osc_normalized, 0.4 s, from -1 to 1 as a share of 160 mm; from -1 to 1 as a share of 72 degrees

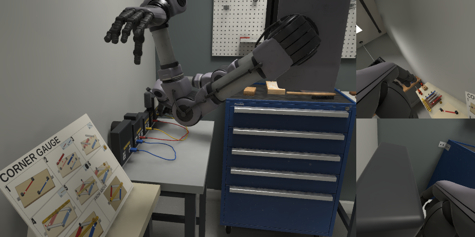R 660 -420 43, 32 -7 -94, -31 -95 -4, 0, tips 12 42 106, 21 53 111, 5 44 63, -12 43 56, -28 40 51. L 405 405 495, 12 51 -85, -6 -85 -52, 96, tips 15 12 123, 26 -105 124, 5 -106 125, -16 -106 122, -40 -102 103. Base. Camera 52 1043 571, 31 -89 -32, -94 -33 0

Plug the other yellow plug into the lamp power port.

[-0.078, -0.035, -0.029, 0.000, 0.000, 0.000, 1.00, 0.000, 0.000, 0.000, 0.000, 0.000, 0.000, 0.000, 0.000, 0.000, 0.000, 0.000, 0.000, 0.000, 0.000, 0.000, 0.000, 0.000, 0.000, 0.000, 0.000, 0.000, -1.00, 0.000, 0.000, 0.000, 0.000, 0.000, 0.000, 0.000, 0.000, 0.000, 0.000, 0.000, 0.000, 0.000, 0.000, 0.000, 0.002, 0.001, 0.001]
